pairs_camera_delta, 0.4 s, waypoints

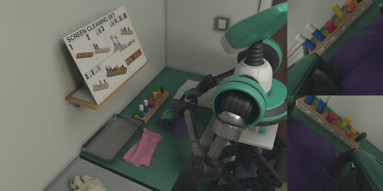R 270 63 1611, 5 81 58, -84 -28 47, 44, tips 15 18 124, 24 77 125, 6 77 125, -10 40 66, -21 39 60. L 145 167 1515, 5 81 59, 75 36 -55, 3, tips 15 -35 124, 24 -49 125, 5 -56 122, -10 -43 56, -22 -42 51. Base. Camera 1029, -5 -82 -57

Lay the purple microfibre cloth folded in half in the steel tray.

R: position x=+1 y=+13 z=+9 rotation rx=+0.0 ry=+1.5 rz=+0.5 grip=+2 thumb thumb_x=+0 thumb_y=-1 thumb_z=+0 index index_x=+0 index_y=+0 index_z=+0 middle middle_x=+0 middle_y=+0 middle_z=+0 ring ring_x=+0 ring_y=+0 ring_z=+0 little little_x=+0 little_y=+0 little_z=+0 | L: position x=+1 y=+5 z=+2 rotation rx=-0.4 ry=+0.2 rz=-0.1 grip=-3 thumb thumb_x=+2 thumb_y=-23 thumb_z=-9 index index_x=-4 index_y=+11 index_z=-5 middle middle_x=+0 middle_y=+4 middle_z=-2 ring ring_x=+0 ring_y=+0 ring_z=+0 little little_x=+1 little_y=+1 little_z=+1 | base forward=+0 left=+0 turn_left=+0.0
